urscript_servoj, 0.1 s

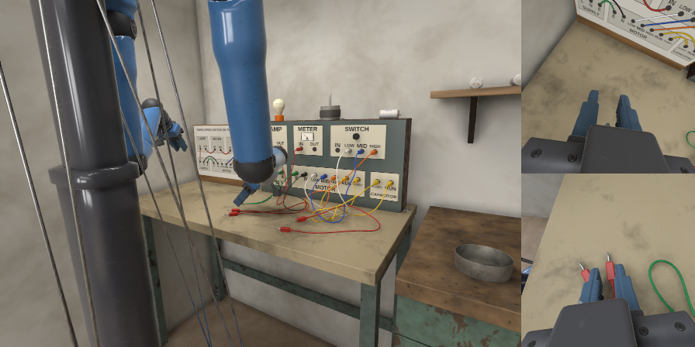R joints -24 8 82 42 -86 -86, 398 91 48, -22 63 -74, 94 33 1, 20. L joints 40 -11 136 15 -85 -18, 414 418 232, 64 20 -74, 30 -95 0, 27. Torso joints 742. Base. Camera -367 -592 373, 78 59 -22, 59 -80 -5
servoj([-0.4233, 0.1322, 1.4378, 0.7311, -1.5070, -1.5095]) # right
rq_move(202) # right
servoj([0.6902, -0.1924, 2.3822, 0.2580, -1.4884, -0.3163]) # left
rq_move(183) # left
set_torso([0.742])
set_base([0.000, 0.000, 0.0000])

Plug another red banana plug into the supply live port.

servoj([-0.4459, 0.1532, 1.3526, 0.7354, -1.4501, -1.5397]) # right
set_base([0.000, 0.000, 0.0002])
